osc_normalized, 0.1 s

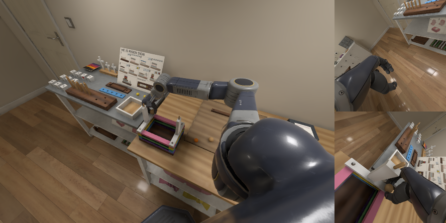R 569 -260 121, -7 -17 -98, 86 49 -15, 23, tips 14 29 124, 24 66 125, 7 68 126, -10 40 61, -21 40 55. L 385 410 251, 0 0 -100, -99 -17 0, 32, tips 15 -23 124, 23 -70 125, 7 -70 125, -10 -40 66, -22 -39 59. Base. Head -34 46. Camera 99 -45 651, 57 -39 -72, -56 -83 0

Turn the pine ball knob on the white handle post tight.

[-0.001, 0.005, 0.000, -0.003, 0.015, -0.287, 0.85, 0.005, 0.007, -0.006, 0.000, -0.007, -0.006, -0.006, -0.008, -0.004, 0.000, 0.000, 0.000, -0.003, -0.001, -0.010, 0.000, 0.000, 0.000, 0.000, 0.000, 0.000, 0.33, 0.000, 0.000, 0.000, 0.000, 0.000, 0.000, 0.000, 0.000, 0.000, 0.000, 0.000, 0.000, 0.000, 0.000, 0.000, 0.000, 0.000, 0.000, 0.000, 0.000]
